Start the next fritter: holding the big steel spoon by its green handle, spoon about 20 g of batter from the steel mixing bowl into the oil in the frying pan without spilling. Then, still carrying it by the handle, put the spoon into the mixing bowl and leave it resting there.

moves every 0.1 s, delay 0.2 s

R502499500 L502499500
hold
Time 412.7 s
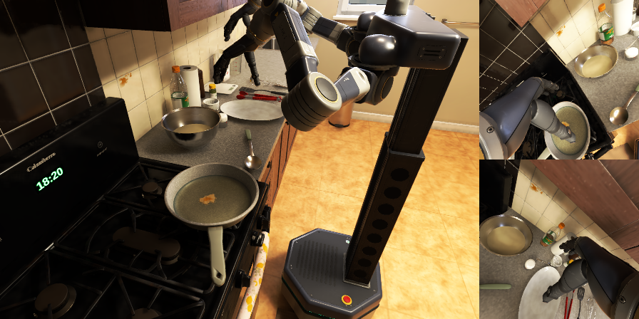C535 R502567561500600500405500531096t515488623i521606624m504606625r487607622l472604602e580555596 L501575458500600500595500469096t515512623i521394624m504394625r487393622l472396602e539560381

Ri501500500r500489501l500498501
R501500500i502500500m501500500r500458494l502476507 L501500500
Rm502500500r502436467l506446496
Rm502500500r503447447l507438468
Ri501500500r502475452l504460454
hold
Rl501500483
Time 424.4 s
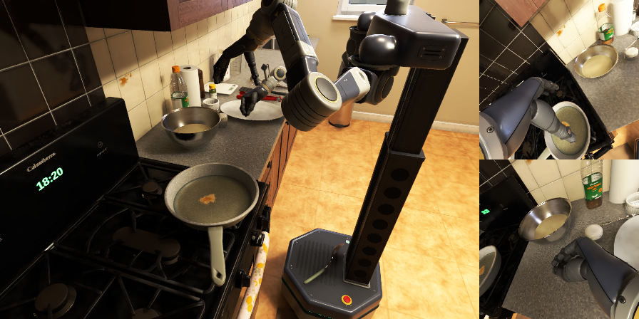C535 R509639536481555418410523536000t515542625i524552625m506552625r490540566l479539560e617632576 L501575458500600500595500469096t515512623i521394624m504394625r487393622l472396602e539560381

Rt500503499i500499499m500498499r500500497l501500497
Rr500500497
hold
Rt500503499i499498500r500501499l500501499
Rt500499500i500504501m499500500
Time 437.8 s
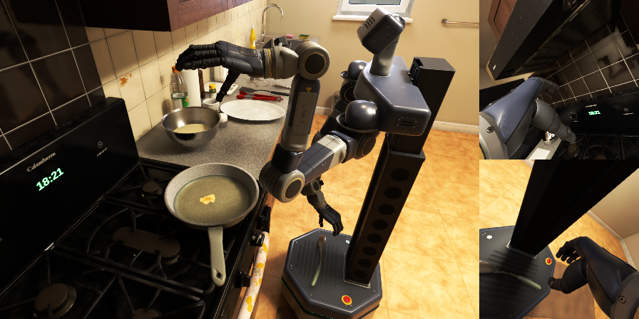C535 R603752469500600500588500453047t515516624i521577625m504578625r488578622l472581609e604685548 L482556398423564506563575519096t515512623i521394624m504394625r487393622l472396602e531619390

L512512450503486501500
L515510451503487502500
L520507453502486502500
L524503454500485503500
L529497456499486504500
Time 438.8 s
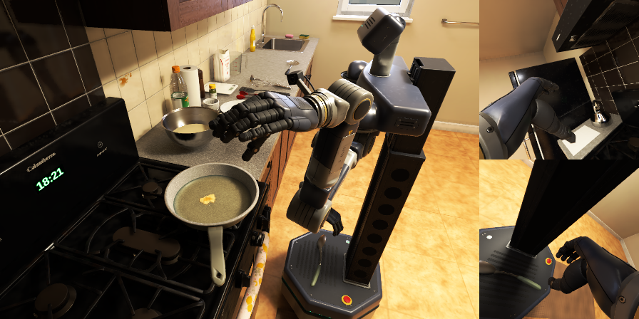C535 R603752469500600500588500453047t515516624i521577625m504578625r488578622l472581609e604685548 L501562346423556470538578549096t515512623i521394624m504394625r487393622l472396602e547630376

L535490475497488504500
L527492482498491503500
L515495492
L505498499499499500500
hold
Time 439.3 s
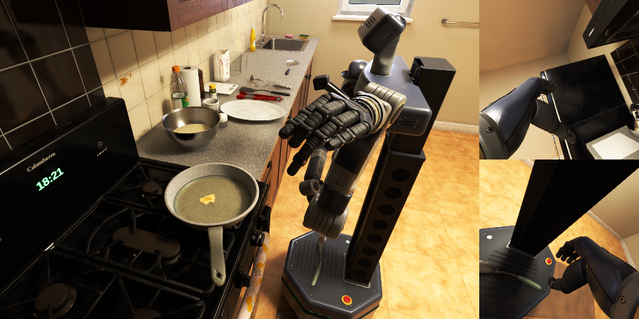C535 R603752469500600500588500453047t515516624i521577625m504578625r488578622l472581609e604685548 L522555328429547447518584552096t515512623i521394624m504394625r487393622l472396602e556629371

hold
hold
hold
L502499501
L503499501
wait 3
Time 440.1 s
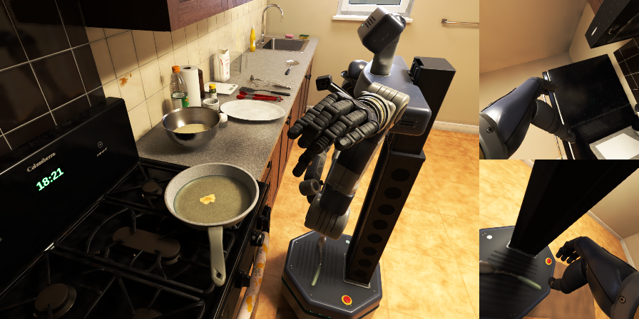C535 R603752469500600500588500453047t515516624i521577625m504578625r488578622l472581609e604685548 L523555327430547446518584551096t515512623i521394624m504394625r487393622l472396602e556629371

R501501501
R501504501e499505500 L502503501e500505500
R501509500e499510500 L502508501e500510500
R500513500e499514499 L501513501e500514500
R500517501e500517500 L501516501e500518500
R501521501e500520499 L502520501e500522500
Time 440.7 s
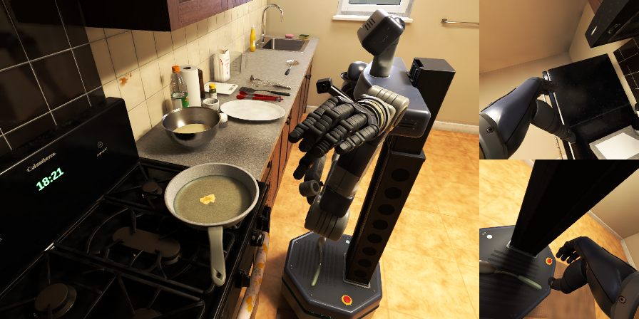C535 R603754469500600500588500453047t515516624i521577625m504578625r488578622l472581609e604687548 L524557327430547446517584551096t515512623i521394624m504394625r487393622l472396602e556631371

R501524500e499521499 L502524501e500525501
R501525500e499521499 L502524501e500526501
R500522500e499521499 L501521501e500522500
R501521500e500521499 L502520501e500522500
R501521501e500520500 L502520501e500522500
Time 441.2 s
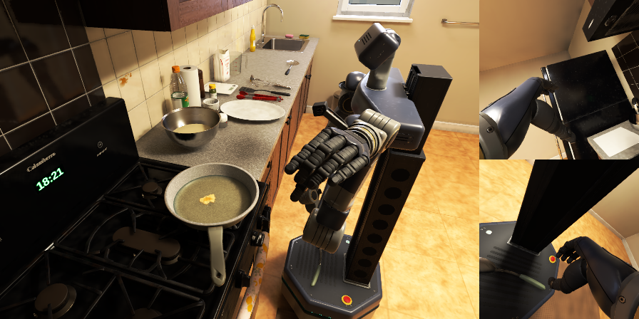C535 R603766469500600500588500453047t515516624i521577625m504578625r488578622l472581609e604698547 L524569327430547446517584551096t515512623i521394624m504394625r487393622l472396602e556644371

R501519501e500520500 L502518501e500520500
R500519500e499520500 L502518501e500520500
R500519500e499520500 L502518500e500520500
R500520501e500520500 L501519500e500521500
R501519501e500520500 L501519501e500521500
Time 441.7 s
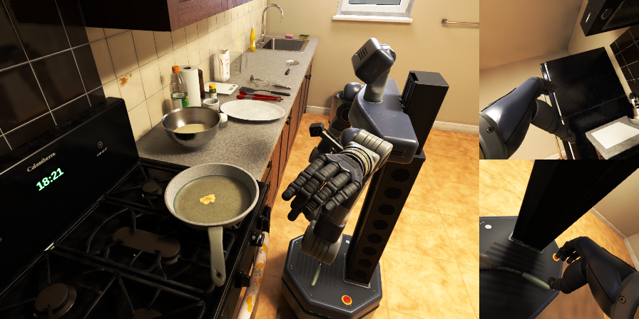C535 R603777469500600500588500453047t515516624i521577625m504578625r488578622l472581609e604709547 L524579328430547446517584551096t515512623i521394624m504394625r487393622l472396602e556655371

R501520500e500520500 L502520501e500521500
R501519500e499520500 L502519501e500520500
R501520500e500520500 L502519501e500521500
R500519501e500520500 L501518501e500520500
R501519501e500520500 L501518501e500520500
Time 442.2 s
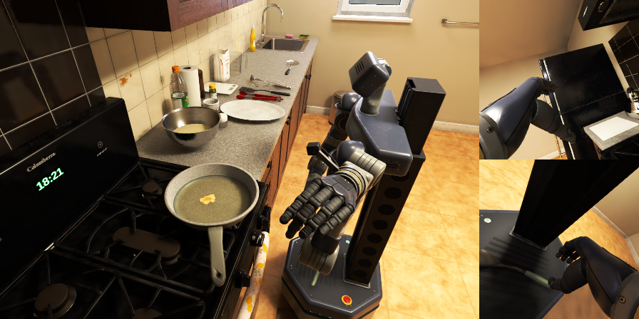C535 R603789469500600500588500453047t515516624i521577625m504578625r488578622l472581609e604720547 L524592327430547446517584551096t515512623i521394624m504394625r487393622l472396602e556667371

R501520500e499520500 L502519501e500520500
R501521500e499520499 L502520501e500522500
R500520500e500520499 L501519500e500521500
R500519500e500520500 L501518500e500520500
R501519501e500520500 L502519501e500520500
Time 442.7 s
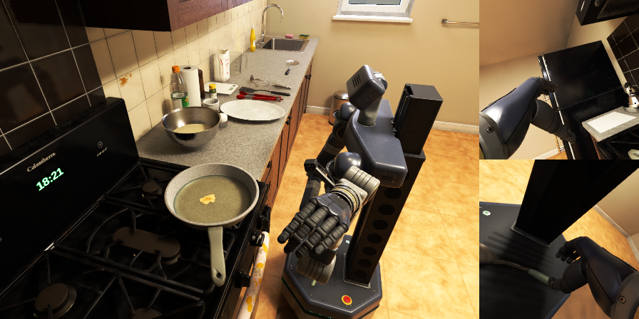C535 R603800469500600500588500453047t515516624i521577625m504578625r488578622l472581609e603731547 L524603328430547446517584551096t515512623i521394624m504394625r487393622l472396602e556678371

R500519501e500520500 L502519501e500520500
R500519500e500520500 L501518501e500520500
R501517500e499520500 L501516501e500518499
R501513500e500519501 L502512501e500514498
R500509501e500513501 L502508501e500509499
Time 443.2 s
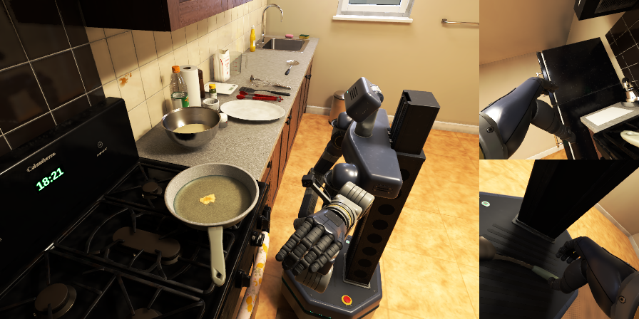C535 R603810469500600500588500453047t515516624i521577625m504578625r488578622l472581609e604743547 L524613327430547446518584551096t515512623i521394624m504394625r487393622l472396602e556689371

R501504501e500506500
L501501500
R501501500
hold
hold
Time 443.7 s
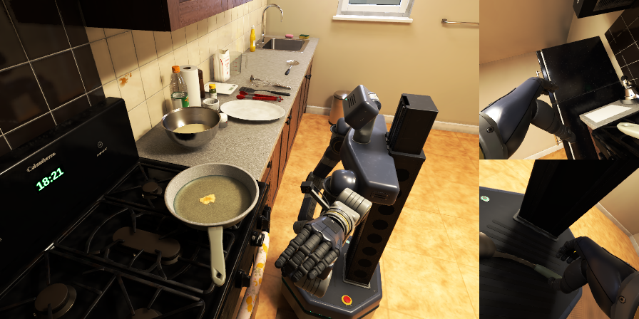C535 R603815469500600500588500453047t515516624i521577625m504578625r488578622l472581609e604749548 L524618328430547446517584551096t515512623i521394624m504394625r487393622l472396602e556693370

R500502500501500501500t500502500i500498500m500498500r500498500l500498500
R501505500502500501500t500505500i500495500m500495500r500495500l500495500
R501509500504500502500m500495500r500495500
R501513500505499503500t500501500i500499500m500499500r500496500l501496500
R501516499505499503500t500507499i500497500m500498500
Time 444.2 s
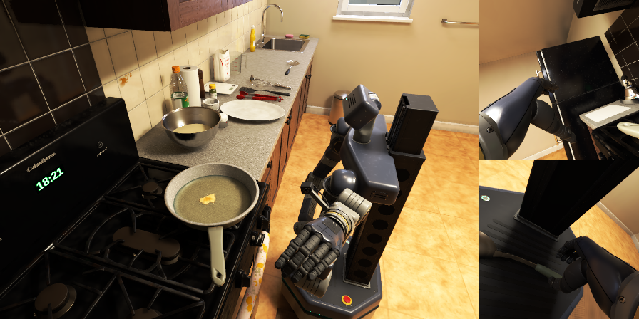C535 R603817469500600502588501453043t515518624i521575625m504576625r488577622l472579609e603748547 L524618327430547446518584551096t515512623i521394624m504394625r487393622l472396602e556693370

R501517499504500502500t500502500i500499500
R501518500502500501500t500507499i500496499m500497499l500499500
R501519500501500501500t500499500i501500500m500499500
R500517500i500501500
R500513500
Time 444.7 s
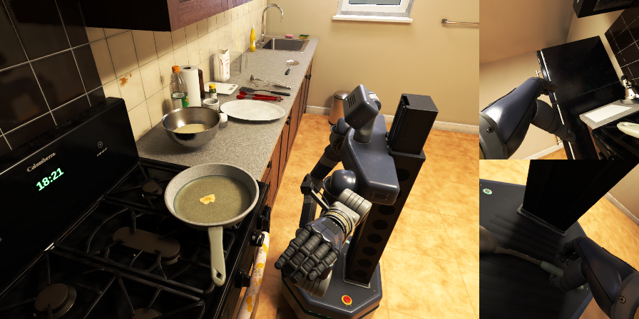C535 R603825469496599510589508455033t515524624i521571625m504572625r488573622l473575609e599748542 L524619327430547446518584551096t515512623i521394624m504394625r487393622l472396602e556693370

R500508500
R501504500
hold
hold
hold
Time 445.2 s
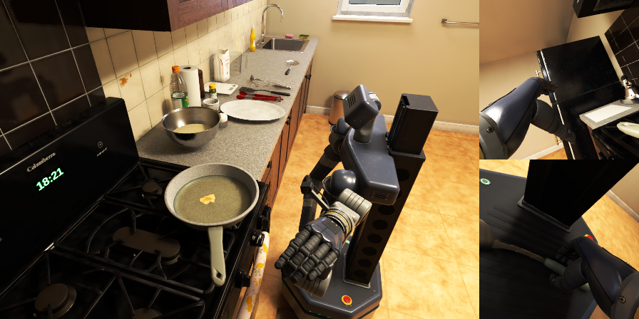C535 R603832469495599510589509454034t515523624i521572625m504572625r488573622l473574609e598748540 L524618327430547446518584551096t515512623i521394624m504394625r487393622l472396602e556693370

R501500501499500499500
R501501501499500498500
hold
R500500500
hold
hold
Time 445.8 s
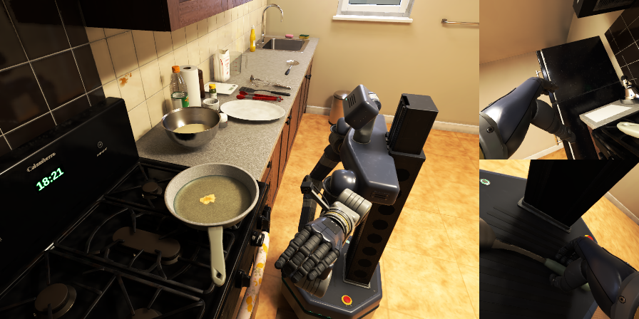C535 R603832469497600509589507454034t515523624i521572625m504572625r488573622l473574609e598748540 L524618327430547446518584551096t515512623i521394624m504394625r487393622l472396602e556693370

hold
hold
R500500500
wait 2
R500500501
hold
Rt500503500i500496500m500496500r500496500l500496500
Rt500504500m500495500r500495500l500495500
Ri500496500m500495500r500495500l500495500
R500501500t500503500i500496500m500495500r500495500l500495500
Rt500503500i500496500m500495500r500495500l500495500
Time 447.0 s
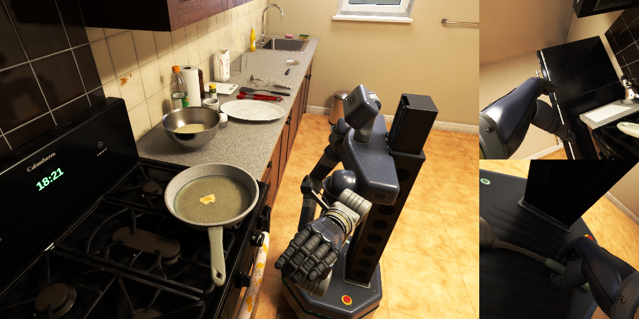C535 R603832469497600509589507454028t515525624i521569625m504568625r488569622l472570609e598748540 L524619327430547446518584551096t515512623i521394624m504394625r487393622l472396602e556693370

Ri500496500m500495500r500495500l500495500
Rt500503500i500495500m500500499r500495500l500495500
Rt500503500i500496500r500495500l500495500
Rt499503500i500495500m500502500r500495500l500495500
Rt499503500i500495500r500500499l500495500
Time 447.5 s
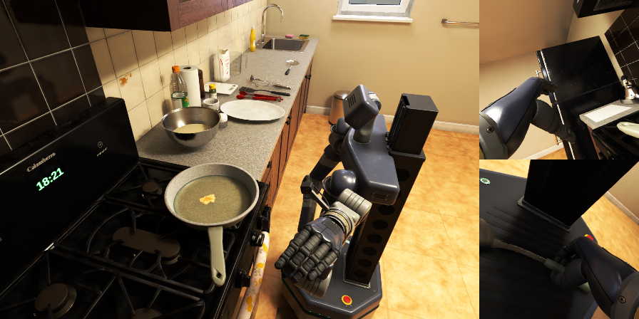C535 R603832469497600509589507454020t516529624i521564625m504563625r488562622l472564609e597747540 L524619327430547446518584551096t515512623i521394624m504394625r487393622l472396602e556693370

Rt500499500i500495500l500495500
Rt500505499i500498499m500499500r500498499l500501500
Rt501513496i500494497m500497499r500499500
Rt502522493i499491496m500495498
Rt502522492i499489496m500495498r500498499
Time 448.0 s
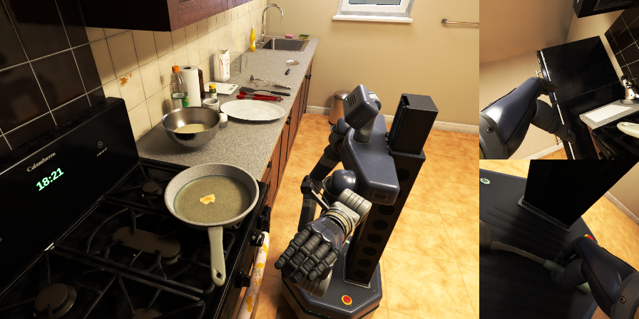C535 R603832469497600509589507454017t515530624i521559626m504565625r487560621l472558609e597747540 L524619327430547446518584551096t515512623i521394624m504394625r487393622l472396602e556693370

Rt502520493i499487496m500496499l500499500
Ri500486495r501496499
Rm500497499
R501500500t502520493i499486495m500497499l501499500
Ri499486495
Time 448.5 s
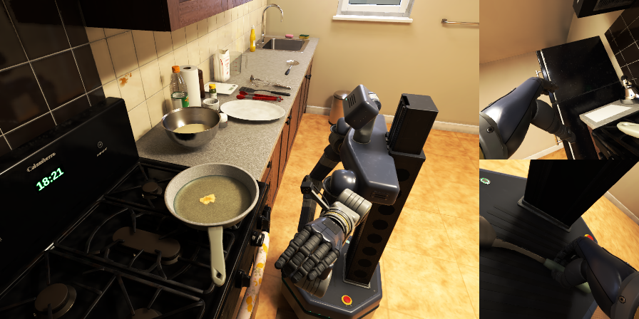C535 R603832469497600509589507454011t516534624i521560625m504561624r488560621l472559609e597747540 L524619327430547446518584551096t515512623i521394624m504394625r487393622l472396602e556693370

R501498500
R501496500
R501493501t501520493i499485495m500496499l500499500
R500489501
R500487500
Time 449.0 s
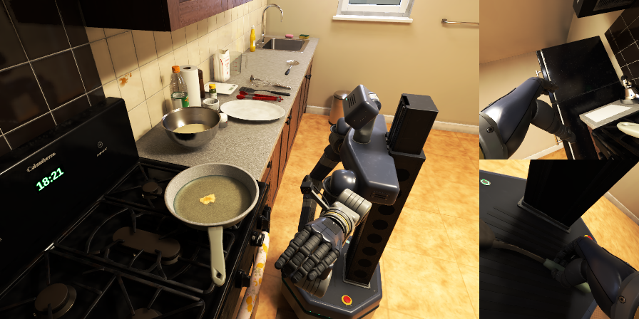C535 R603831469497600509589507454010t516535623i521560626m504561624r488559621l473558609e598748540 L524619327430547446518584551096t515512623i521394624m504394625r487393622l472396602e556693370

R500486500
R501487500
R500488500
R500491501
R501495500
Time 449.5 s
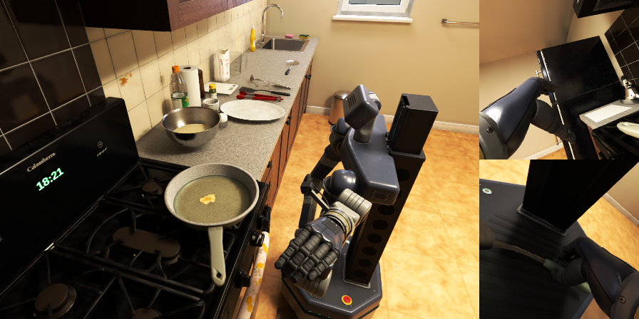C535 R603824469497600509589507454009t516535624i521559626m504560624r488559621l473557609e599748542 L524618327430547446518584551096t515512623i521394624m504394625r487393622l472396602e556693370

R501497500
hold
hold
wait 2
R501498500
R501496500
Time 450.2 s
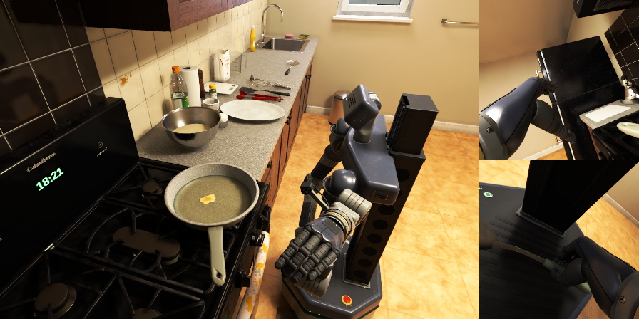C535 R603822469497600509589507454009t516535624i521559626m504560624r488559621l473557609e600748543 L524619327430547446518584551096t515512623i521394624m504394625r487393622l472396602e556693370

R501495500
R501494500e497499502
R501492500
R500491501
R500491501
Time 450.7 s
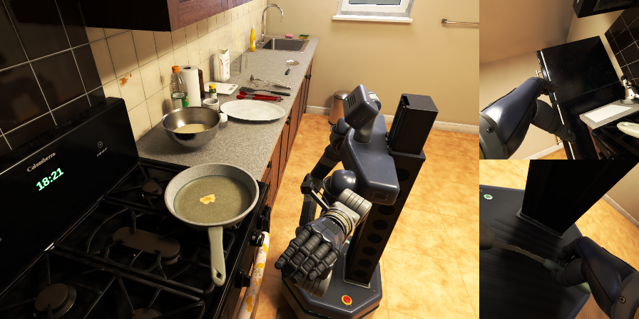C535 R603820469497600509589507454009t516535624i521559626m504560624r488559621l473557609e599748544 L524619327430547446518584551096t515512623i521394624m504394625r487393622l472396602e556693370

R500491500
R500491500
R501492500
R501493500
R501493500
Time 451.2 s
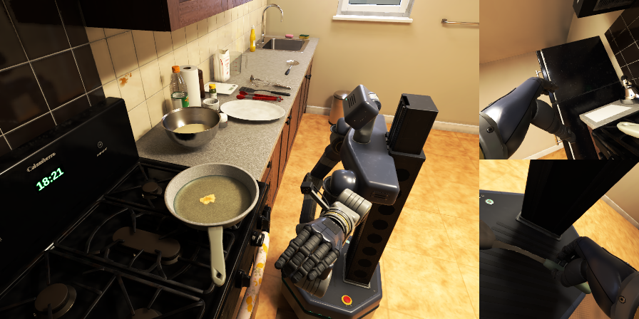C535 R603815469497600509589507454009t516535624i521559626m504560624r488559621l473557609e599748545 L524619327430547446518584551096t515512623i521394624m504394625r487393622l472396602e556693370

R500494501
R500496501t500519493i499484494m501496498r500497499l500499500
hold
R501499500
hold
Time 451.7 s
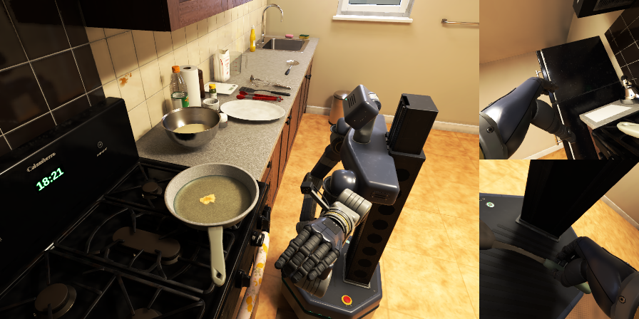C535 R603812469497600509589507454009t516535624i521559626m504560624r488559621l473557609e600748545 L524619327430547446518584551096t515512623i521394624m504394625r487393622l472396602e556693370

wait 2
R500497500 L502497501
R500494500e499494500 L502494501e500495500
R501491501e499489500 L502490501e500492501
R501488501e500486500 L501487501e500489501
R500485500e500485500 L501484501e500486500
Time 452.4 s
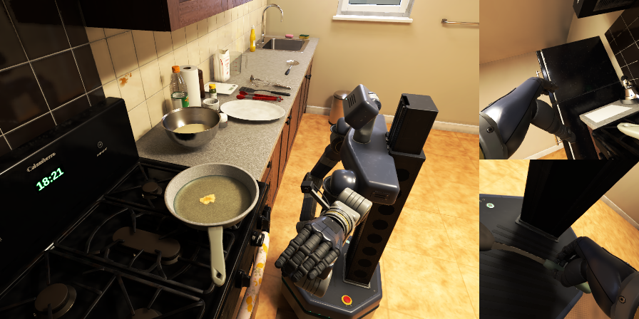C535 R603811469497600509589507454009t515535624i521559626m505559624r488559621l473556609e599747545 L524617327430547446518584551096t515512623i521394624m504394625r487393622l472396602e556692370

R501482500e499482500 L501481501e500483500
R501478500e499480500 L502478500e500480500
R500475500e500479500 L502475500e500476499
R501474501e500479501 L502473501e500475499
R501477501e500479500 L501476501e500478500
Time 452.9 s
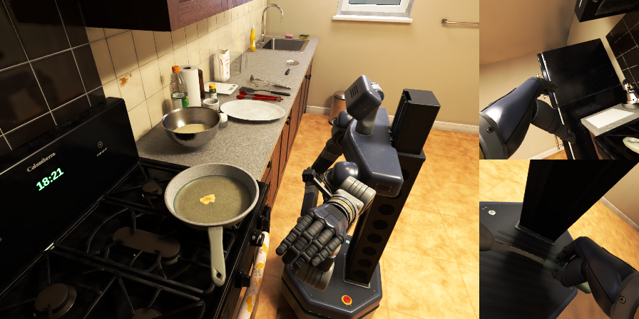C535 R603802469497600509589507454009t515535624i521559626m505559624r488559621l473556609e599738546 L524608327430547446518584551096t515512623i521394624m504394625r487393622l472396602e556683370

R500479500e499479500 L501479501e500481500
R501480500e499480500 L501480501e500481500
R501479500m500498499r500497499e500480500 L502479501e500481500
R501479501e500480500 L502478501e500480500
R501480501e500480500 L502479501e500481500
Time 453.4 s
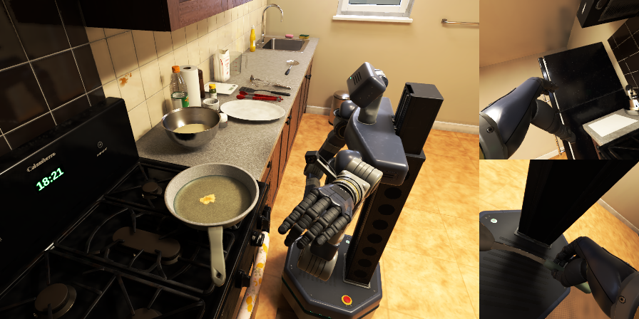C535 R603789469497600509589507454009t515535624i521559626m505559624r488559621l473556609e599726546 L524595327430547446518584551096t515512623i521394624m504394625r487393622l472396602e556670370

R500480500e499480500 L502479501e500481500
R500480500e499480499 L501480501e500481500
R501481500e499480500 L501481501e500482501
R501481501e500480500 L502481501e500482501
R501479501e500480500 L502478500e500480500
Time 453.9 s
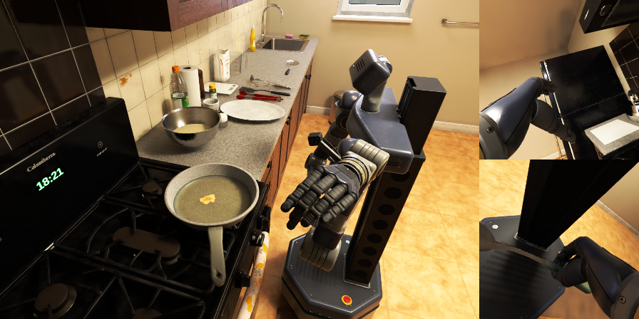C535 R603779469497600509589507454009t515535624i521559626m504560624r488558621l473556609e599715546 L524585328430547446518584551096t515512623i521394624m504394625r487393622l472396602e556659370

R501479500e500480500 L502478501e500480500
R501480500e499480499 L502479501e500481500
R500481501e499480500 L501480501e500482500
R500481501e499480500 L501481500e500482500
R501479500e500480500 L502479501e500481500
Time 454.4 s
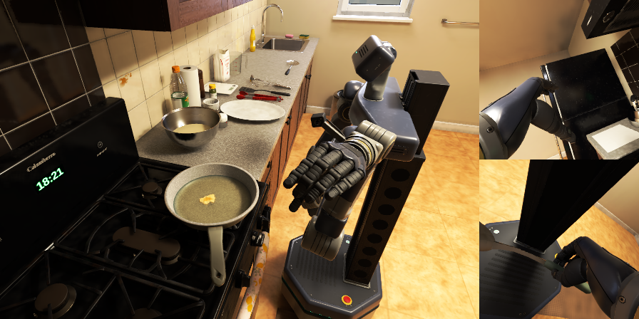C535 R603767469497600509589507454009t515535624i521559626m504560624r488558621l473556609e599704546 L524573328430547446517584551096t515512623i521394624m504394625r487393622l472396602e556647370

R501479500e500480500 L502478501e500480500
R501480500e500480500 L502479501e500481500
R501479501e499480500 L502479501e500481500
R501480501e499480500 L502480501e500481500
R500480501e499480500 L502479501e500481500
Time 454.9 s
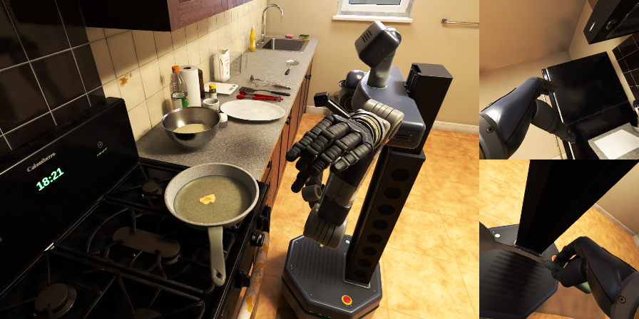C535 R603756469497600509589507454009t515535624i521559626m504560624r488558621l473556609e600693546 L524562327430547446518584551096t515512623i521394624m504394625r487393622l472396602e556636370

R501479500e500480500 L502479501e500480500
R501479500e500480500 L502479501e500480500
R501480500e499480500 L502479501e500481500
R501481501e499480500 L501480501e500482500
R501480501e500480500 L501480501e500481500
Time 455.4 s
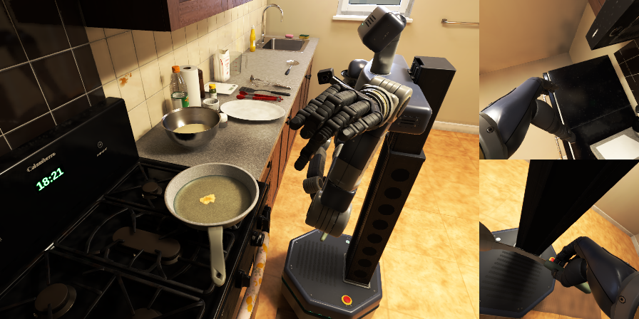C535 R603744469497600509589507454009t515535624i521559626m504560624r488558621l473556609e600682546 L524551328430547446518584551096t515512623i521394624m504394625r487393622l472396602e556625370

R501479500e500480500 L502479501e500481500
R501480500e499480499 L502480501e500481501
R501480501e499480500 L502479500e500481500
R501480501e499480500 L502479501e500481500
R501480501e499480500 L502480501e500482500
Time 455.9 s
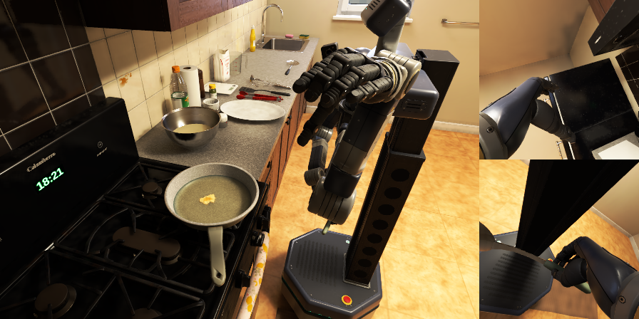C535 R603733469497600509589507454009t515535624i521559626m504560624r488558621l473556609e599671546 L524540328430547446518584551096t515512623i521394624m504394625r487393622l472396602e556614370

R501483500e500480499 L502483501e500484501
R500486500e500480498 L502485501e500487502
R501489501e499485499 L502489501e500490501
R501493501e499492500 L502493501
L501496501
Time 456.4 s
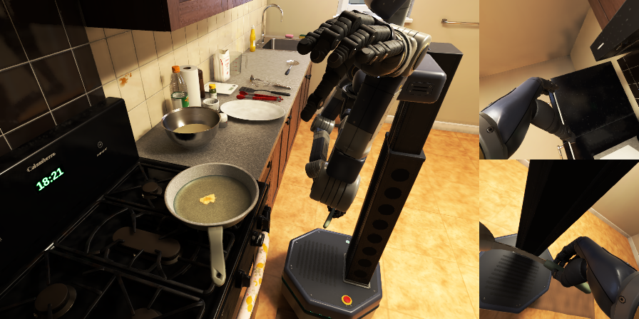C535 R603724469497600509589507454009t515535624i521559626m504560624r488558621l473556609e600660545 L524530328430547446517584551096t515512623i521394624m504394625r487393622l472396602e556605370

hold
hold
Rt502519493m500498500r500496498
hold
hold
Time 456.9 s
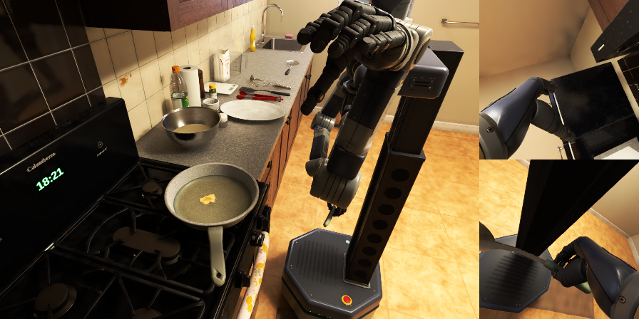C535 R603722469497600509589507454009t515535624i521559626m504560624r488558621l473556609e599658545 L523529328430547446518584551096t515512623i521394624m504394625r487393622l472396602e556603371

R500497501500502500500
R498495501500504500500t501520493i500483494r500498500l500499500
R495492502499507500500
R491489502499510500500
R488485503499513500500t502521492i498485493m500497499r501496498
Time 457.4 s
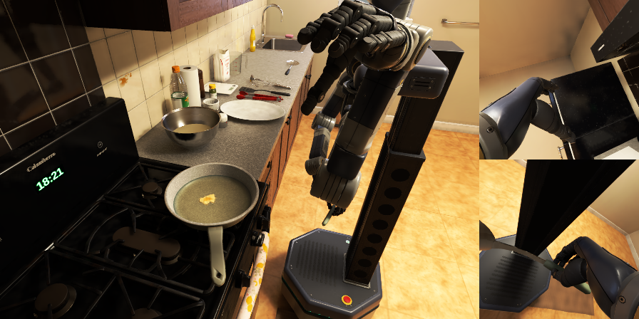C535 R602721469498600509587507450009t516534624i522558626m504559625r487558621l473556609e600658546 L523529327430547446518584551096t515512623i521394624m504394625r487393622l472396602e556603371

R486482504499514500500
R483480504499515500500
R482478504499516500500
R482476504499516500500
R481476504498516501500i498486494r500498499
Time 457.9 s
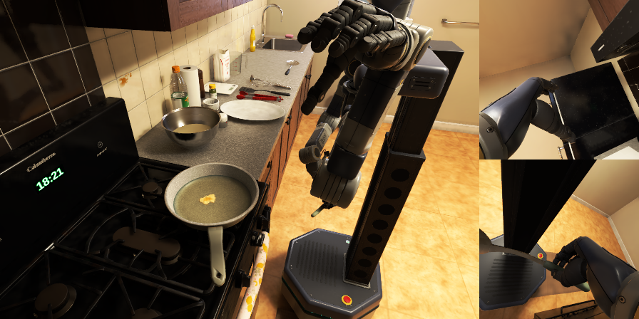C535 R594712471500600507571505429009t515534624i522557625m504559624r488558621l473555609e607659550 L523529328430547446518584551096t515512623i521394624m504394625r487393622l472396602e556603371

R481476504498516501500
R481476505498515501500
R481476505499515501500
R481476504499516500500
R482475503498516500500
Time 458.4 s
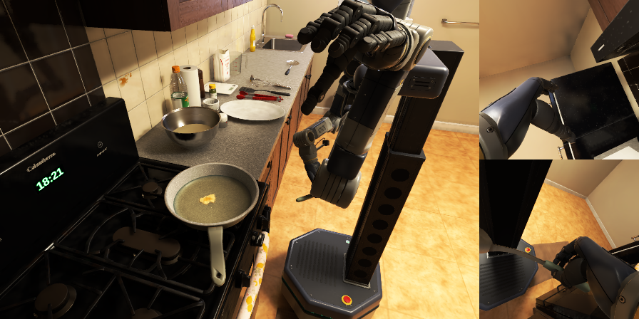C535 R583699472501600503546502411008t515534624i522557625m504559624r487558621l473555609e613659552 L523529328430547446518584551096t515512623i521394624m504394625r487393622l472396602e556603371

R484475504497516501500
R486476504496516501500
R487476503495516500500
R491476502493515500500e515502492
R494476502493515501500
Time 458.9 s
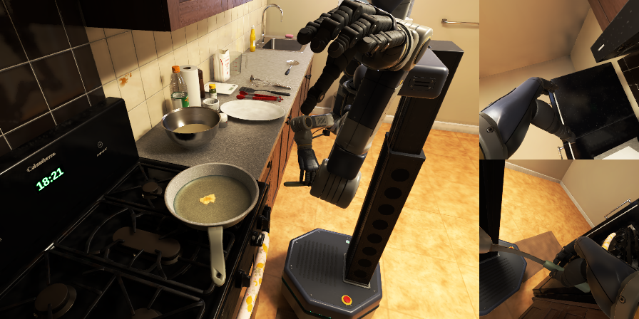C535 R573686474501600498519498402008t515534624i522557625m504559624r487558620l473555609e616660550 L523529328430547446518584551096t515512623i521394624m504394625r487393622l472396602e556603371

R496476502493516501500
R499476501493516501500
R501476502492516501500 L502499501
R503476502492516501500
R503476502492516501500
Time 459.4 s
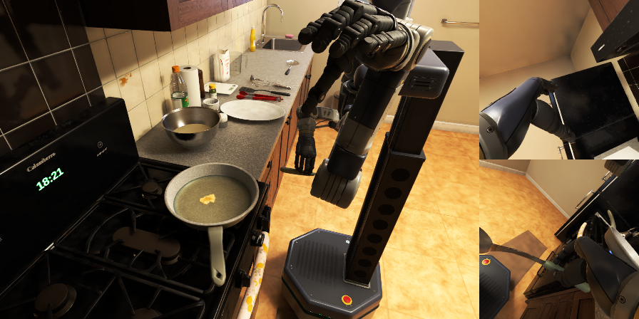C535 R569673474498599485489485402008t515534624i522557625m504559624r487558620l473555609e623660552 L524529327430547446517584551096t515512623i521394624m504394625r487393622l472396602e556603371

R503476501492516502500e508492520
R503477501492517502500e510493516
R502477501492517502500e506493516
R500478502492517503500e501491518
R499479504493516503500e498491518
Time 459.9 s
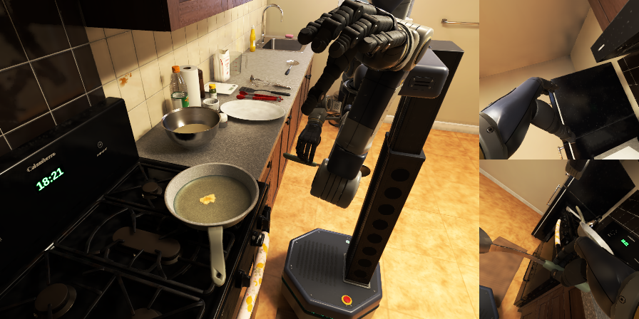C535 R570659474487595471457468415008t515534624i522557625m504559624r487558620l473555609e626655566 L524529327430547446518584551096t515512623i521394624m504394625r487393622l472396602e556603371

R497481507492516504500e499490517
R494483510492517504500e500490517
R491487514493517504500e501489517
R490490517493516504500e505488517
R488494521493517505500e499483522
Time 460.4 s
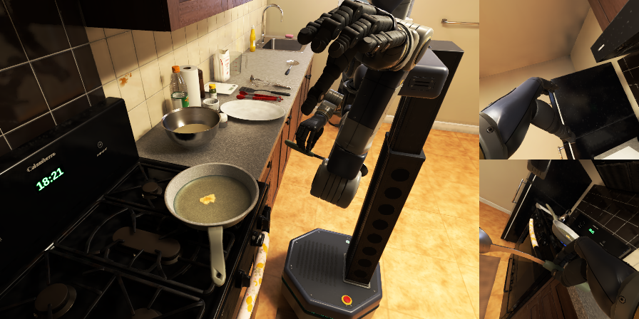C535 R567648477471589464436454438008t515534624i522557625m504559624r487558620l473555609e626650576 L524529327430547446518584551096t515512623i521394624m504394625r487393622l472396602e556603371

R486498524494517505500e485477529
R484500525494516506500e476472529
R482500526494517506500e469473524
R482500526494517507500e465475518
R482499526495517508500e466479511
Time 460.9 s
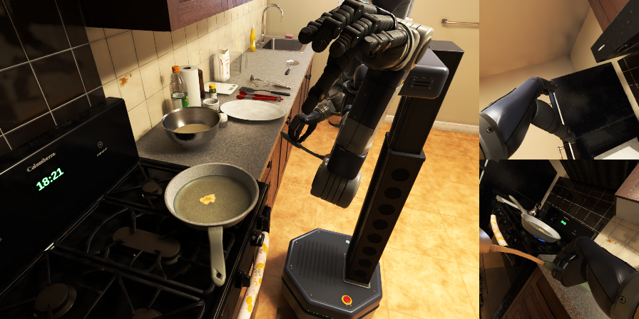C535 R559646488454582465427443464008t515534624i521557625m504559624r487558620l473555609e621639590 L524528327430547446517584551096t515512623i521394624m504394625r487393622l472396602e556603370

R483500526496517508500e470485505
R483500526496517508500e480493500
R482500526496517508500t503521492r501499500e495503496
R482500527497517508500e506510494
R482501527498517508500e509514492
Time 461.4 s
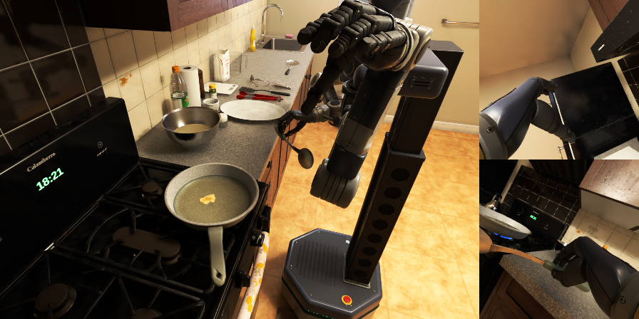C535 R546646503432570477429429496008t515534624i521557625m504559624r487558620l473555609e605628595 L523529327430547446518584551096t515512623i521394624m504394625r487393622l472396602e556603370

R482501526499517508500
R482502524500517508500
R481503522501516508500
R481505519501516507500
R481506517501516507500
